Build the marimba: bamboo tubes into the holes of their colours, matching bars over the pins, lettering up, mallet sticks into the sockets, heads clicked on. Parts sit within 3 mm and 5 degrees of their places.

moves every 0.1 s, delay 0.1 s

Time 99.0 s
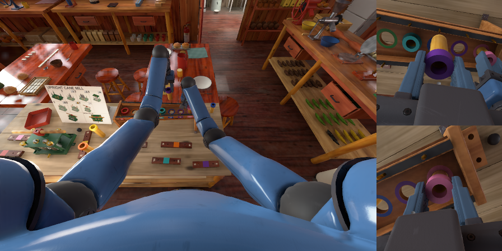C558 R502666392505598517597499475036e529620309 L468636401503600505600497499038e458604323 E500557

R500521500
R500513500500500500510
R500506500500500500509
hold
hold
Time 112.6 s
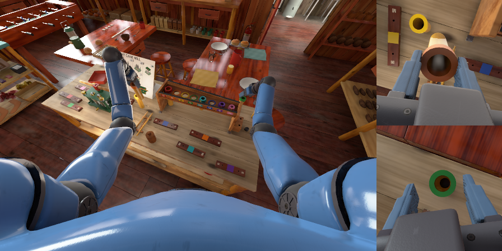C558 R601661420492586551599500515065e580615314 L418627406500594535596510473048e432612317 E500557

L541467514506515502500
L544470512505515502500
L548478508504516501500
L551485506503516500500
L553495503502516500500
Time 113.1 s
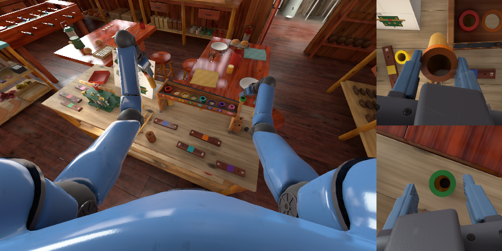C558 R601661420492586551599500515065e580615314 L443612413508590542583517447048e441605323 E500557

L554502500501515500500
L552508497499515499500
L549510495498514498500
L539509495498511499500
L527506496499508499500
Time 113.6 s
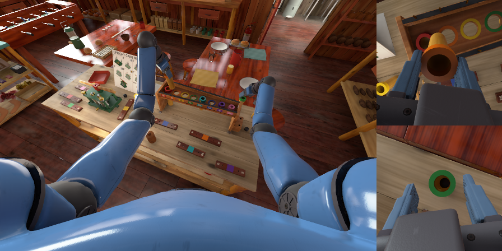C558 R601661419492586551599500515065e579615314 L471615413520590537565516426048e453604323 E500557

L514502498499504499500
hold
hold
hold
hold
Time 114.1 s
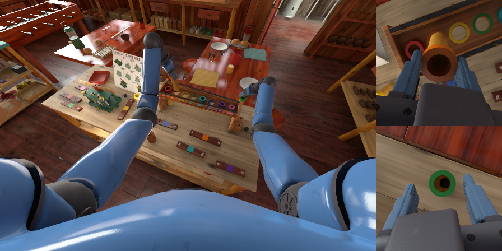C558 R601661420492586551599500515065e580615314 L476616412523591535561515422048e456604323 E500557

hold
R501508501
R501516503500500500494
R501518504
R500517503500500500492 L500500500
R500514502
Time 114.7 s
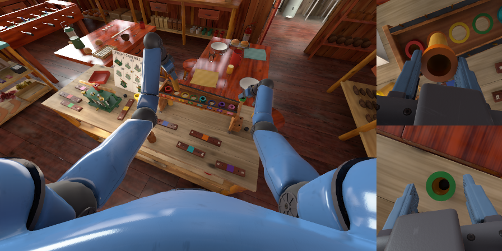C558 R601667421492586551599500515065e580613315 L476616412523591535561515422048e456604323 E500557

R500508501
R500503500
hold
hold
R500499500500500500460
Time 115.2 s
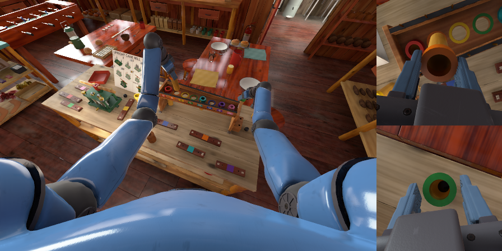C558 R601671421492586551599500515057e580612316 L476616412523591535561515422048e456604323 E500557

R500499500500500500460
R500499500500500500460
hold
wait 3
R500500500500500500460
R500498500500500500490
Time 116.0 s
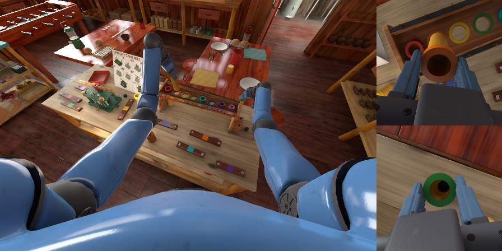C558 R601671422492586551599500515044e580612317 L476616412523591535561515422048e456604323 E500557

R499489499500500500490
R497479499500499500490
R487469497500496500500
R475461495500493500500 L500499499
R466459495501490500500
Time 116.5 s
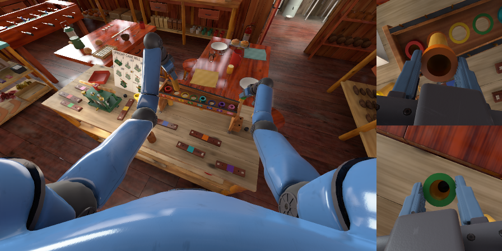C558 R599663421491586550598500518044e579614315 L476616412523591535561515422048e456604323 E500557

R462461498501488500500
R460463500501487500500
R459464501501486500500
R458465502501485500500
R457464502502486500500
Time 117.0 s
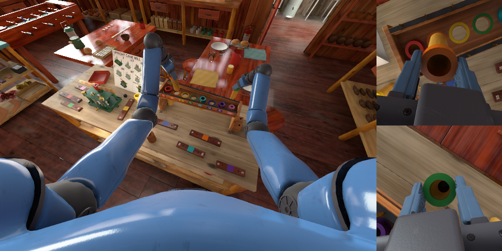C558 R579642420480585549592499539044e573615316 L476616412523591535561515422048e456604323 E500557

R457465501502486500500
R457465501501486500500
R457466501501485500500
R456467500502485500500
R455470497501485500500
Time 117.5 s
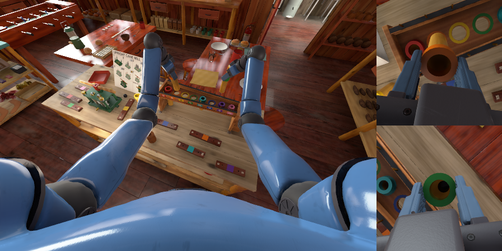C558 R555623420468584544578497562044e565608323 L476616412523591535561515422048e456604323 E500557

R454473494500485500500
R451480491499485500500
R449488489499484500500
R448501487498484500500
R451512487498485500500
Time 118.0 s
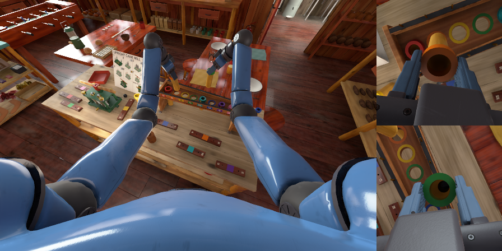C558 R529611416457584533557497582044e555601327 L476616412523591535561515422048e456604323 E500557

R457523488498487499500
R466529489498489499500
R480529493498493500500
R492524497499497500500
R498513499500499500500
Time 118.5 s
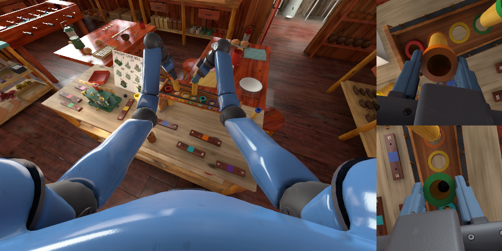C558 R508623410452586519537500593044e546603325 L476616412523591535561515422048e456604323 E500557

hold
hold
hold
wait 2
R501502499
R501504499
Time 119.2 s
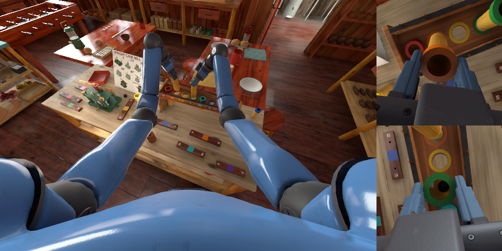C558 R508627410452586518536500593044e545604325 L476616412523591535561515422048e456604323 E500557

R501506499
R500507500
R500509500
R500510500
R500511499
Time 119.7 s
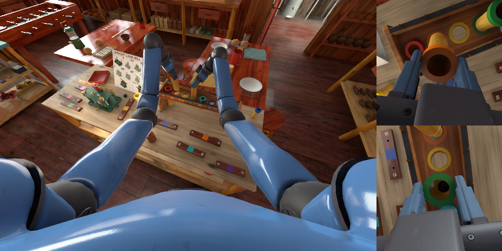C558 R508630410452586518536500593044e546606324 L476616412523591535561515422048e456604323 E500557

R500514499
R500520500
R500526500
R500530499
R500531499
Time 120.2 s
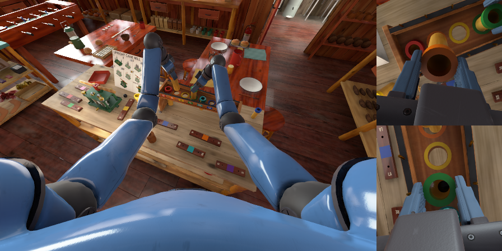C558 R508641410452586518536500593044e546609322 L476616412523591535561515422048e456604323 E500557

R500529499
R500523500
R500516500
R500509499500500500510
R500504499500500500508
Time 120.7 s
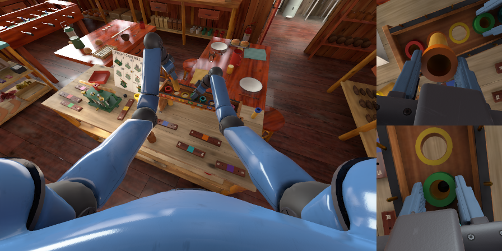C558 R508655410452586518536500593044e546612320 L476616412523591535561515422048e456604323 E500557

hold
hold
R500498500
R500490500
R501479499500501500507
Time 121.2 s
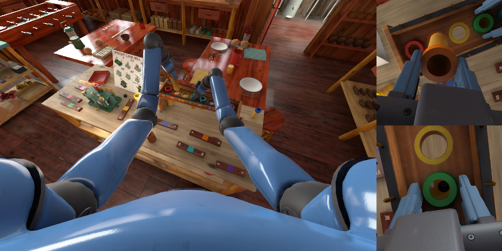C558 R508656410452586518536500593054e546612320 L476616412523591535561515422048e456604323 E500557

R507470498500503500500
R515467497500505500500
R527470498500510500500
R537477500500514500500
R544486502499517501500
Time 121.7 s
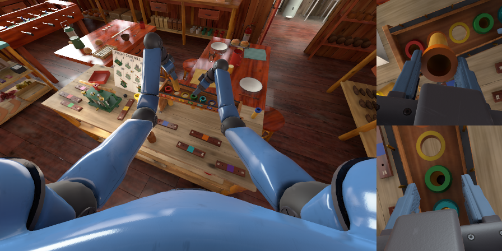C558 R515641409454586523545500590061e549613319 L476616412523591535561515422048e456604323 E500557

R546493503498518501500
R546497504499517500500
R547499504499517499500
R547502503498518499500
R548502503498518500500
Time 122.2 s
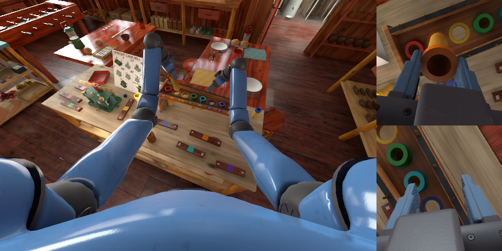C558 R539637412463586535571502570061e558617317 L476616412523591535561515422048e456604323 E500557

R548503503499518500500
R549505502499518499500
R548507501498518499500
R548509499498518499500
R548512496498518499500
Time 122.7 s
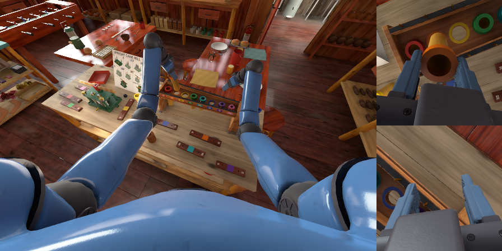C558 R566640413477588542591503542061e567618315 L476616412523591535561515422048e456604323 E500557

R548515494497518499500
R547517493497517499500
R547518491497517499500
R547519488497518499500
R546520487497518499500
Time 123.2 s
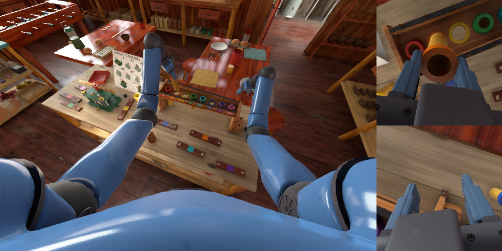C558 R593648411493590543600503509061e575619312 L476616412523591535561515422048e456604323 E500557

R545521484496517499500
R544522482496517499500
R541524482496517499500
R537524482497515499500
R529520486497511499500
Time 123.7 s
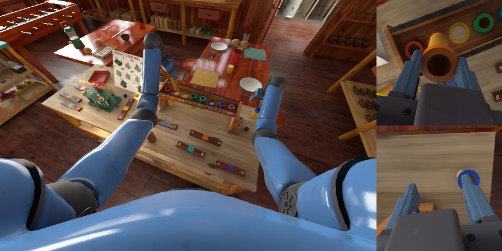C558 R617661403507593536597501476061e582620309 L476616412523591535561515422048e456604323 E500557

R520516490498508500500
R509508495
hold
hold
hold
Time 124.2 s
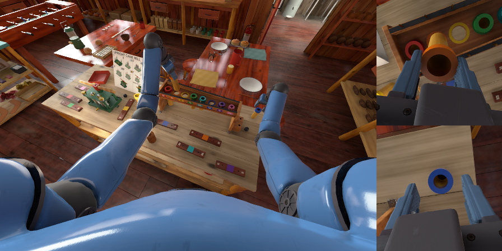C558 R627668398512594532593500464061e585620307 L476616412523591535561515422048e456604323 E500557

hold
R501508500
R501516501500501500494
R501518501
R501517502500500499492
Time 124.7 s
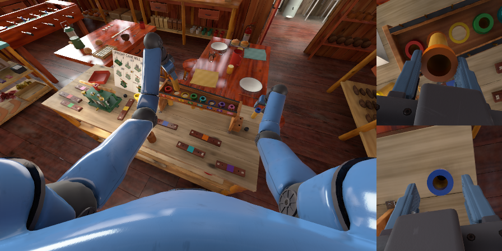C558 R627672398512594532593500464061e585620308 L476616412523591535561515422048e456604323 E500557

R501513501
R500508501
R500504500500500500500
hold
hold
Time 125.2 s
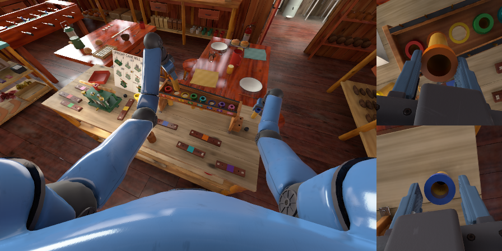C558 R627678399513594532593500464053e585619308 L476616412523591535561515422048e456604323 E500557

R500499500500500500460
R500499500500500500460
R500499500500500500460
hold
R500500499500500500460
R500500499500500500490
R500498499500500500490
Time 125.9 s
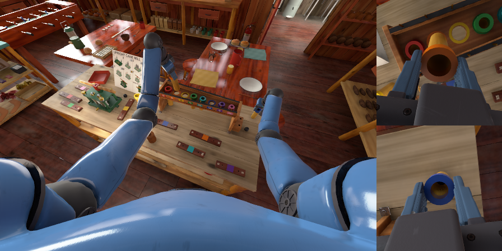C558 R627678399513594532593500464040e585619308 L476616412523591535561515422048e456604323 E500557

R500489500500500500490
R497479501
R487472506501498500500
R475470511502496500500
R464473516502495499500
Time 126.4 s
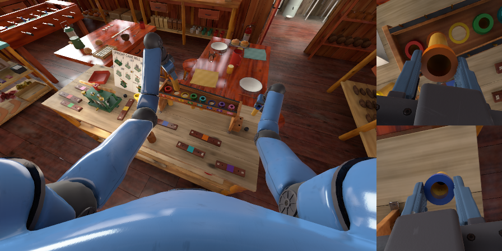C558 R623669401512594533594500466040e584620308 L476616412523591535561515422048e456604323 E500557

R457479519502494499500
R454483520502493499500
R452485520502493499500
R451488518502493500500
R451489517502493500500
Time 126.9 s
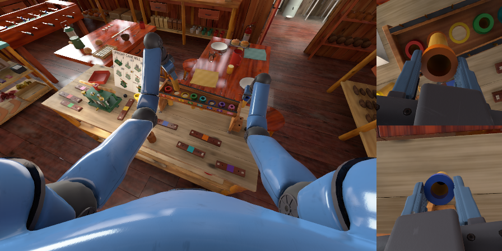C558 R599658411510592538597499477040e574620312 L476616412523591535561515422048e456604323 E500557

R450490516502493500500
R449491516502493499500
R451493516501493499500
R454494515501493500500
R463494512501495500500
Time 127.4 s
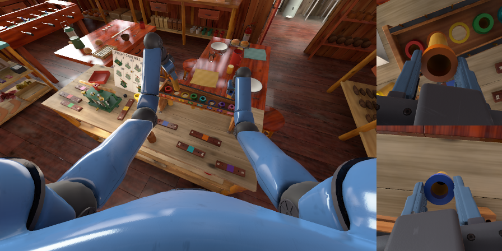C558 R571654420505591541599498490040e563617317 L476616412523591535561515422048e456604323 E500557

R473496508501496500500
R486497504
hold
hold
hold
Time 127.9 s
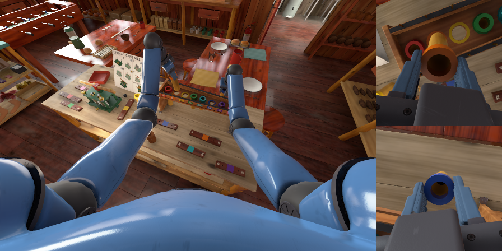C558 R562652423503591542600499495040e558614319 L476616412523591535561515422048e456604323 E500557

hold
R500496500e500496500 L500496499e500497500
R500490500e500490500 L500490499e500491500
R500483500e500483500 L500483499e500484500
R500478499e500480500 L500477499e500479500
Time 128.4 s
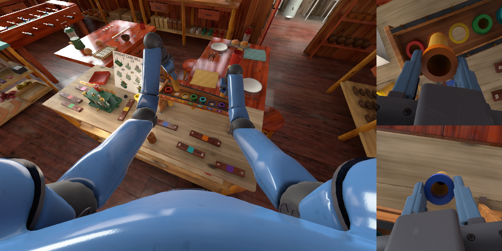C558 R562652423503591542600499495040e558615319 L476616412523591535561515422048e456605323 E500557

R500473499e500478501 L500472499e500476502
R500475499e500479500 L500475499e500478501
R500479499e500480500 L500479500e500480500
R500480500e500480500 L500481500e500481500
R500480500e500480500 L500480500e500481500
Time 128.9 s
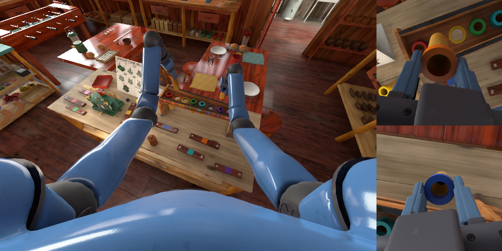C558 R562651422503591542600499495040e558615319 L476615412523591535561515422048e456604324 E500557

R500480500e500480500 L500479500e500481500
R500480499e500481500 L500479499e500481500
R500480499e500481500 L500480499e500481499
R500480499e500480500 L500481499e500481499
R500479500e500479500 L500479500e500480500
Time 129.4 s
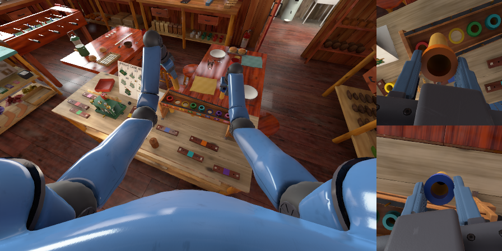C558 R562651423503591542600499495040e558615319 L476615412523591535561515422048e456604324 E500557

R500480500e500480500 L500480500e500480500
R500483500e500481499 L500483499e500482499
R500488499e500484499 L500488499e500486498
hold
hold
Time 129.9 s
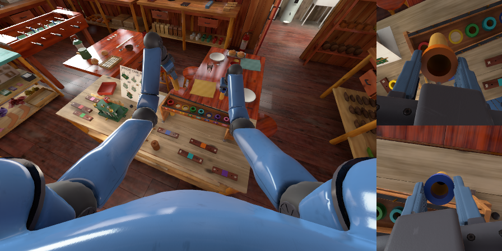C558 R562653423503591542600499495040e558615319 L476616412523591535561515422048e456604323 E500557

hold
hold
hold
hold
B502506495
